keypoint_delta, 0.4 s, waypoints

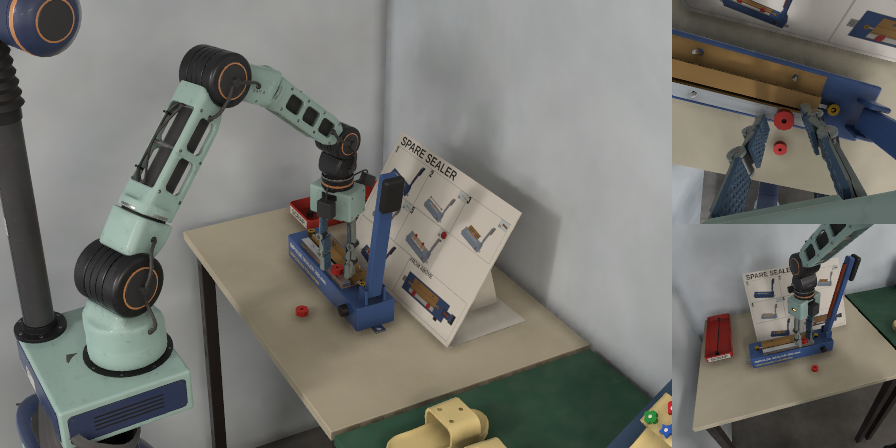R 4 1087 1742, 0 100 0, 84 0 -55, 45. Camera 1979, 0 50 87, 100 0 0

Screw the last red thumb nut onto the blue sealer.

R499485499499501497503501505
